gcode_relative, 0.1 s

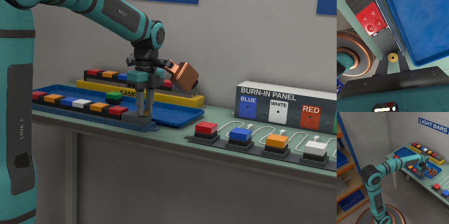R 614 -42 56, 1 0 -100, 95 -31 1, 26. Camera -712 -676 453, 89 37 -26, 40 -92 5

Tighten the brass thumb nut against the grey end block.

G91 G1 X0.0 Y0.0 Z0.0 A0.0 B0.0 C-12.0 S14.9
